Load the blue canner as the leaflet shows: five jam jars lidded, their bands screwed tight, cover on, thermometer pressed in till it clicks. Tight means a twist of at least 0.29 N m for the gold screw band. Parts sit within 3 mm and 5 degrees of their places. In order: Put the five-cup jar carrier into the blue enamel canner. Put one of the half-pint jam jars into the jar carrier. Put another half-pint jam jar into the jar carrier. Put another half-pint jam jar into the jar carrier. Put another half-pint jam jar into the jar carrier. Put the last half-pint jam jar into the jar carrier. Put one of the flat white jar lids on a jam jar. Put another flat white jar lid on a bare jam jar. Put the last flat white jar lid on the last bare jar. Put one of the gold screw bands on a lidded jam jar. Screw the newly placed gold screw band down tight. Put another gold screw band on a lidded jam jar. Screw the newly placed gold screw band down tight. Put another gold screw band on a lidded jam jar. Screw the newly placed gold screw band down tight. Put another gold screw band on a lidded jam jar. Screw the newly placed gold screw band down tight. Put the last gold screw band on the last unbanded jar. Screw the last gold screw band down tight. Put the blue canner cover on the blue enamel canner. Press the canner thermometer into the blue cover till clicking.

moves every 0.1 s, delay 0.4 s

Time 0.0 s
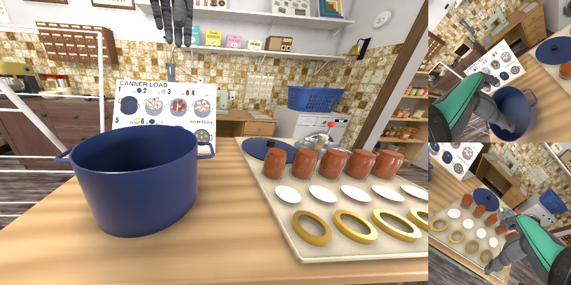C524 R604503297500600499486501599096t515488623i521606624m504606625r487607622l472604602e624513216 L488487318500600499514499401096t515512623i521394624m504394625r487393622l472396602e436487252 E491504

hold
R500498499 L500498499
R500494499e501497501 L500494498e500496499
R500489498e503493501 L500489497e501490498
R500485497501500500500e504488499 L500483497501500500500e501485496
R500482497e503482497 L500481497e501481495
R500478498e502477497 L500477498e503478494
R500474499e501472496 L500474499e505476494
R500473500e500470495 L500473500e507475494
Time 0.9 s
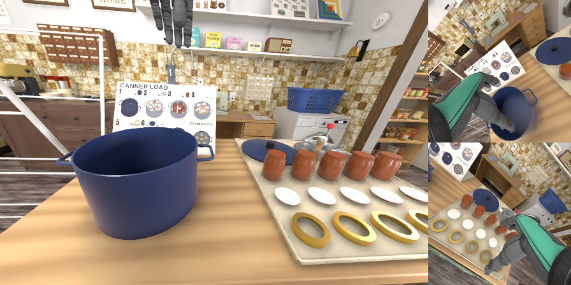C524 R604503298500600499486501599096t515488623i521606624m504606625r487607622l472604602e624514217 L488486319500600499514499401096t515512623i521394624m504394625r487393622l472396602e436487252 E491504

R500474500e500471495 L500475500e505475494
R500476500e501472495 L500476500e504476494
R500477500e502474494 L500477500501500500500e503476494
R500477500501500500500e501474494 L500478500e503476494
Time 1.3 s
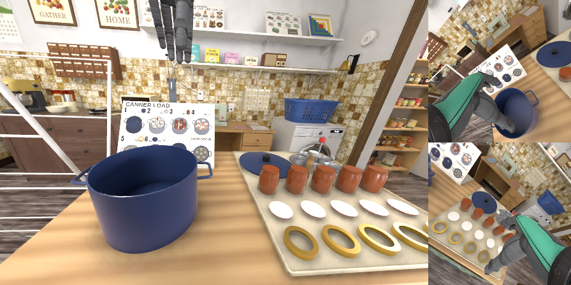C520 R603505303500600500485500599096t515488623i521606624m504606625r487607622l472604602e624516222 L487488324500600500514500401096t515512623i521394624m504394625r487393622l472396602e437490256 E491504

R500478500e501474494 L500479500e504477494
R500479500e501475495 L500479500e504478495
R500480500e501475496 L500480500e504478495
R500480500e501476496 L500480500e504479495
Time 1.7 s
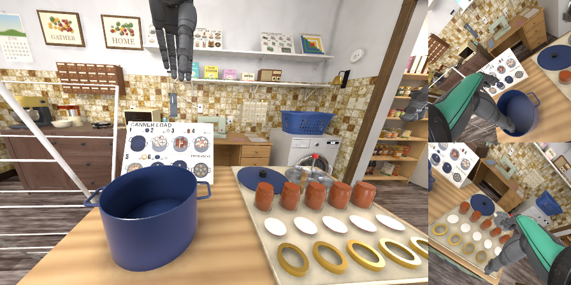C517 R602508310500600500485500599096t515488623i521606624m504606625r487607622l472604602e623517227 L486491331500600500514500401096t515512623i521394624m504394625r487393622l472396602e438493260 E491504

R500480500e500476496 L500480500e504479495
R500480500e500476496 L500480500e505479496
R500480500e500476496 L499480501e505480496
R500479500500500500500e500475497 L499480501e505480496
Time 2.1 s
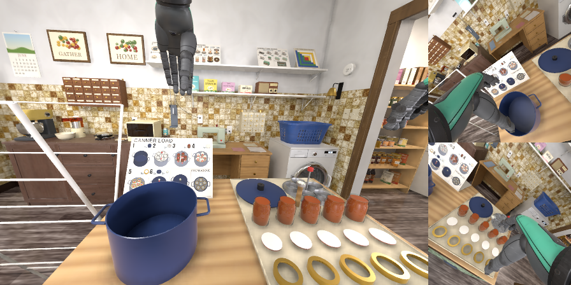C515 R601510315500600500485500599096t515488623i521606624m504606625r487607622l472604602e623517231 L485494336500600501514501401096t515512623i521394624m504394625r487393622l472396602e439494263 E491504

R500479501e500475497 L500480500500500500500e505480496
R499480501e500476497 L500480500e505479496
R499481500e500477497 L500480500e505479496
R500480500e500477497 L500480501e505480497
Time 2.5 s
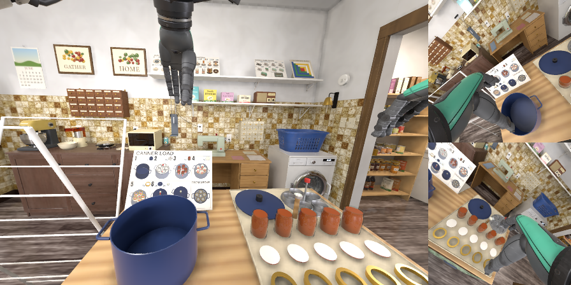C512 R601513321500600500485500599096t515488623i521606624m504606625r487607622l472604602e622518234 L484496341500600501514501401096t515512623i521394624m504394625r487393622l472396602e440497266 E491504

R500479500e500475497 L500479501e506480497
R500479501e500475498 L500479501e505479497
R500479500e500476498 L499480500e504479497
R500480500e500477499 L499481500e504480497
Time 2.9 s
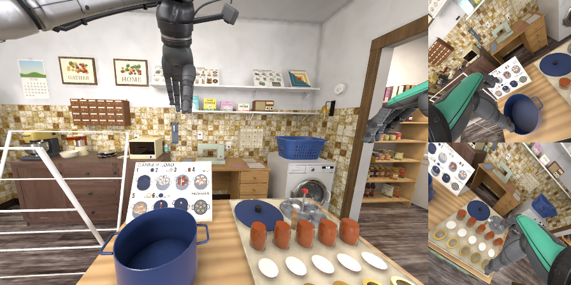C510 R600514326500600500485500599096t515488623i521606624m504606625r487607622l472604602e621518238 L484498346500600500514500401096t515512623i521394624m504394625r487393622l472396602e441498269 E491504

R500480500e500478499 L500481501e506481497
R500482501e500479499 L500482501499500500500e505481498
R500479501500500500500e500476499 L500479501e505479498
R499478501e500474499 L500477501e504477498
